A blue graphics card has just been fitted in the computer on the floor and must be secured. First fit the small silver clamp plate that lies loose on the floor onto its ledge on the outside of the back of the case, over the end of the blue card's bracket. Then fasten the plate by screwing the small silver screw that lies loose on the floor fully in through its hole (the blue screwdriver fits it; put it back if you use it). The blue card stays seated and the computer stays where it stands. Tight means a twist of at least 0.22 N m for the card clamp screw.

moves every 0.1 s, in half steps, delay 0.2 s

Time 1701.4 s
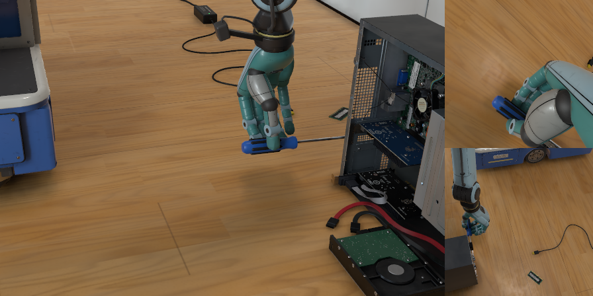C529 R523622480524585453471552580017t518539647i526573648m505573648r485570644l467573630e477458482

R499496502
R499494502
hold
R499496502
hold
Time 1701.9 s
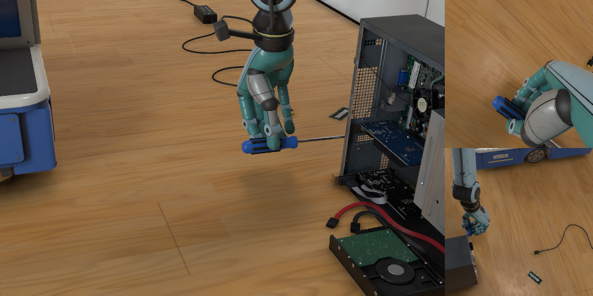C529 R523622480524585453471553580017t518539647i526573648m505573648r485570644l467573630e478457482

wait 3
R500498500
hold
hold
R499496502
R501496503
R503496502
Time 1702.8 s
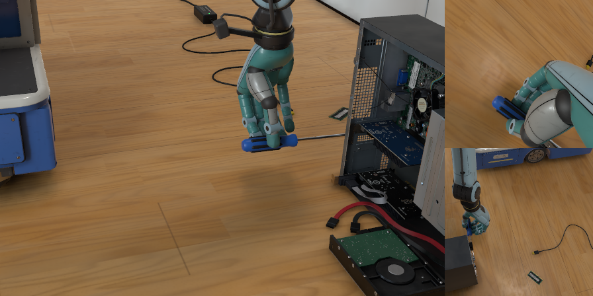C529 R523621480524585453471552580017t518539647i526573648m505573648r485570644l467573630e478457482

R508498502
hold
hold
hold
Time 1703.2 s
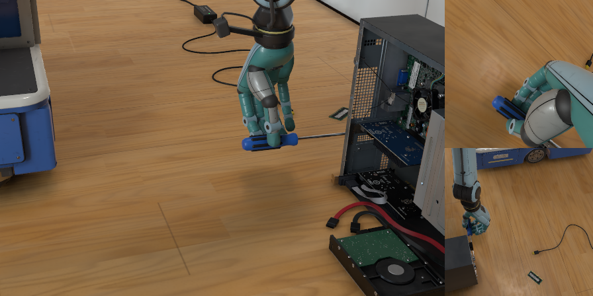C529 R524621480524585453471552580017t518539647i526573648m505573648r485570644l467573630e478457482

hold
R503502499502498497500
R503504499501498494500
R504504498
hold
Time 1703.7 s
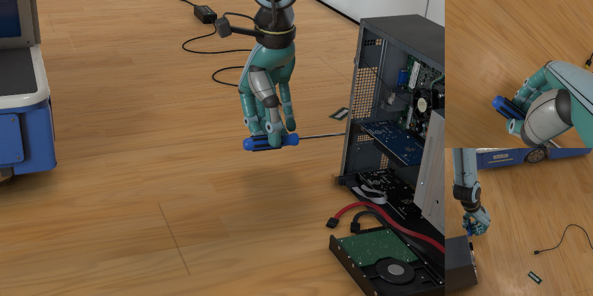C529 R524621480525585453471552580017t519539647i526573648m505573648r485570644l467573630e477457482

hold
hold
R504498498512500503500
R505496496524500507500
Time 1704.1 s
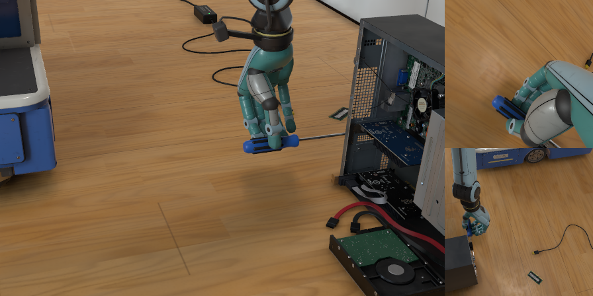C529 R524622480526585454471553580017t519539647i526573648m505573648r485570644l467573630e477457482

R505496496524500507500
hold
R504498500509500501500
hold
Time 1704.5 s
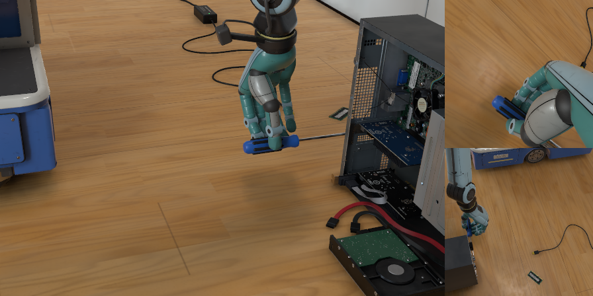C529 R524622480524589462470544584017t519539647i526573648m505573648r485570644l467573630e476459477

hold
hold
hold
R505490503499502506500
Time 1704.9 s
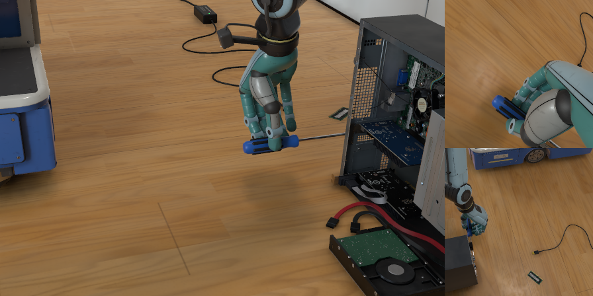C529 R524622480523590464470542586017t519539647i526573648m505573648r485570644l467573630e476459476

R505484503500504512500
R504482500512504515500
R504488498525502513500
R504506493529498499500
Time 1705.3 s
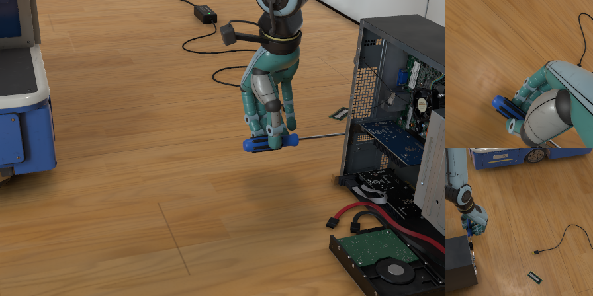C529 R524621480520591464469541586017t519539647i526573648m505573648r485570644l467573630e477459476

R504522490523494486500
R501524494501494479500
R501518498480496478500
R501508503464500482500
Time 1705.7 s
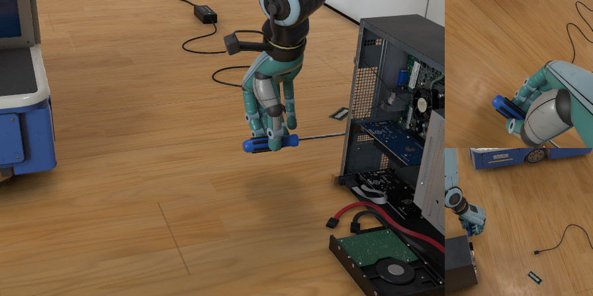C529 R524623480522594476468531590017t519539647i526573648m505573648r485570644l467573630e475462471

R500502507457502485500
R502486513463504499500t500523492i498485495m501495498
R503472514477506511500
R504468509500506519500e528478508
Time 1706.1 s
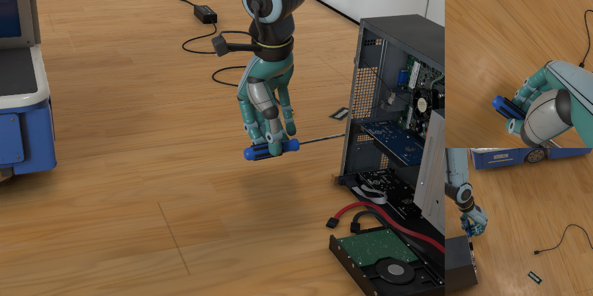C529 R524624479529586458471549582016t519539647i525573648m505573648r485570644l467573630e476459479

R506476501519506519500
R506486494534504517500
R506494494541502514500
R506502494535500505500
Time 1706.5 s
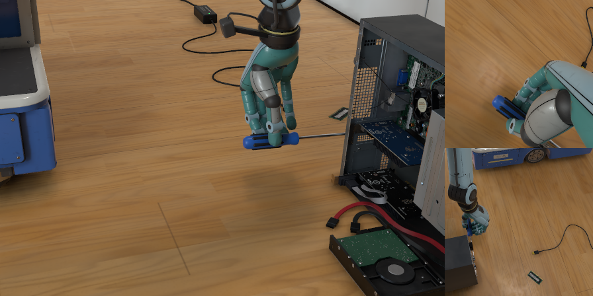C529 R524620480519590461469543585016t518539647i524573648m506574648r485570644l467573630e479457478

R503508495524498496500
R503510495514498492500
hold
hold
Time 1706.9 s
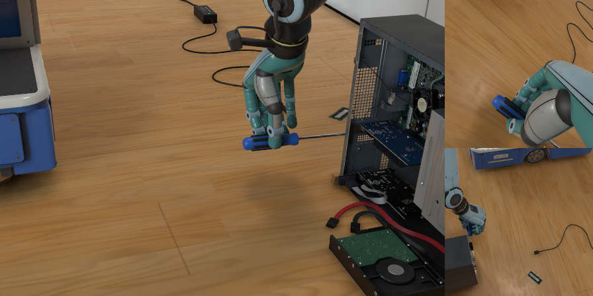C529 R524621480518595475468530590016t519539647i524573649m506574648r485570644l467573630e478460471

hold
hold
hold
R504506498501498494500
R503512495500498488500
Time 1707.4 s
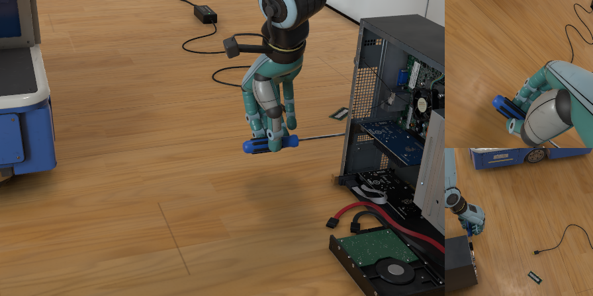C529 R524622480519595477468529590016t519539647i524573649m506574648r485570644l467573630e478461470

R502514497488498485500
R502510501474498484500
R500504504462500486500
R500500507459502486500
